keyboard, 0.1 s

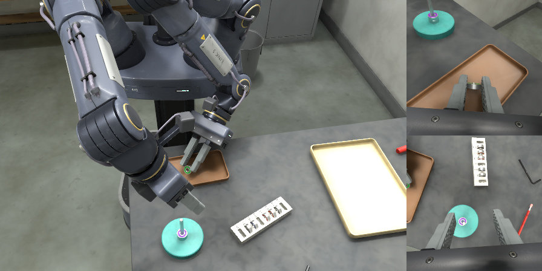R -25 559 362, 44 89 10, 56 -19 -80, 54. L -29 700 548, -48 57 -67, -82 -1 58, 20. Camera 730, 0 74 68, 100 -1 0

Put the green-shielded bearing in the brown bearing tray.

L> z10
